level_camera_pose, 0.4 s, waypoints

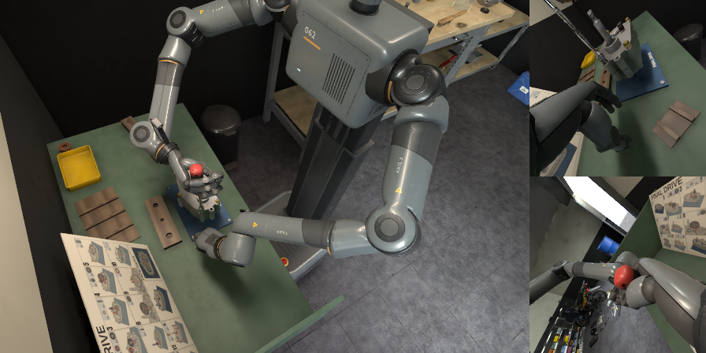R -48 672 461, 100 2 2, 1 25 -97, 0, tips 16 60 116, 23 45 122, 6 46 121, -15 69 121. L -58 927 366, 0 100 0, 79 0 -62, 58, tips 16 -9 124, 27 -84 125, 6 -84 125, -13 -40 67. Base. Camera 1807, 8 82 57, 99 -10 0
R488668365600502502501525403000t500500500i500500500m500500500r500500500 L485732342500600500579500438058t500500500i500500500m500500500r500500500 B500500500

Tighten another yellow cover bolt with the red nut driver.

R488668365600500498498525403000t502495503i500500501m500502502r500498500 Li501500500
